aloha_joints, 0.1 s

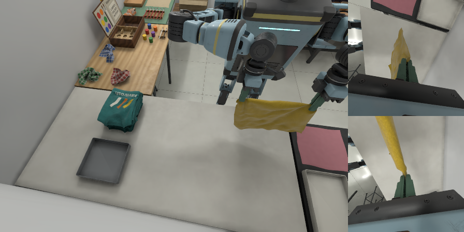R joints 121 35 -93 106 -82 91 -18, 447 -138 1192, 22 -1 -98, 98 -1 22, 2. L joints 120 33 -93 105 99 -89 -18, 446 124 1187, 21 -1 -98, 98 0 21, 3. Torso joints 512. Base. Camera 898 -314 1741, -50 -12 -86, -18 98 -3
[2.101, 0.578, -1.627, 1.840, 1.720, -1.555, -0.309, 0.03, 2.110, 0.608, -1.626, 1.850, -1.429, 1.584, -0.319, 0.02, 0.512, 0.000, 0.000, 0.000]

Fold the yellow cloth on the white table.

[2.101, 0.581, -1.627, 1.841, 1.721, -1.556, -0.310, 0.04, 2.111, 0.606, -1.626, 1.849, -1.428, 1.584, -0.317, 0.03, 0.512, 0.025, -0.027, -0.003]
